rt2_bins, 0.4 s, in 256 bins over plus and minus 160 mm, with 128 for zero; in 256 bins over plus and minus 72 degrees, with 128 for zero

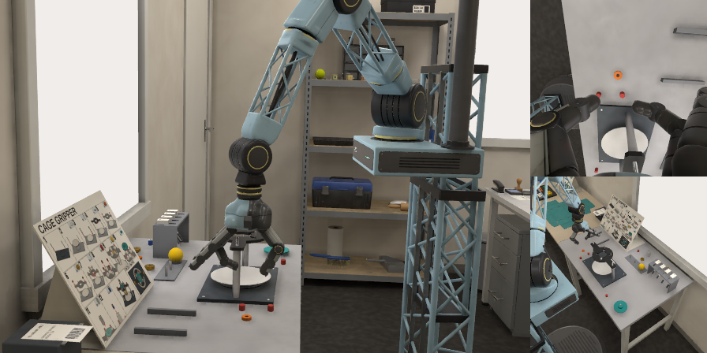R 511 436 122, 0 0 -100, 100 -7 0, 51, tips 0 -43 168, 30 125 157, 0 31 160, -30 125 157. Base. Camera 515 1873 574, -3 -99 -15, -100 2 3

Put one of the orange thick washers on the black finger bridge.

0 128 139 80 128 128 128 198 128 133 128 128 126 129 128 121 126 128 127 130 128 128 128
